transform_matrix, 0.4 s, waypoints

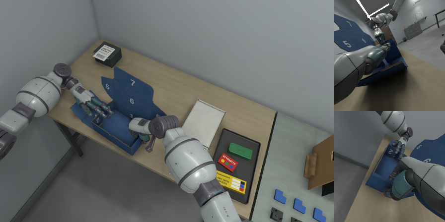R 665 21 51, 1 3 -100, 18 98 3, 14, tips 22 31 153, 24 76 153, 9 55 87. L 691 306 -4, -13 -45 -88, 3 89 -46, 32, tips 72 -128 92, 38 -174 123, 5 -188 128. Base. Camera 284 -232 987, 52 18 -84, 45 -89 8
right matrix: -0.984 0.176 0.012 0.665 0.176 0.984 0.030 0.021 -0.006 0.031 -0.999 0.051; gripper: 0.014; thumb: 0.022 0.031 0.153; index: 0.024 0.076 0.153; middle: 0.009 0.055 0.087
left matrix: -0.992 0.027 -0.127 0.691 0.082 0.888 -0.452 0.306 0.100 -0.458 -0.883 -0.004; gripper: 0.032; thumb: 0.072 -0.128 0.092; index: 0.038 -0.174 0.123; middle: 0.005 -0.188 0.128
base: 0.000 0.000 0.000

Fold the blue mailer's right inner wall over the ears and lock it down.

right matrix: -0.983 0.185 -0.005 0.662 0.184 0.981 0.055 0.016 0.015 0.053 -0.998 0.036; gripper: 0.000; thumb: 0.024 0.051 0.148; index: 0.024 0.070 0.152; middle: 0.009 0.054 0.085
left matrix: -0.989 0.007 -0.150 0.684 0.067 0.914 -0.401 0.305 0.135 -0.406 -0.904 -0.018; gripper: 0.034; thumb: 0.072 -0.128 0.091; index: 0.037 -0.176 0.122; middle: 0.005 -0.189 0.128
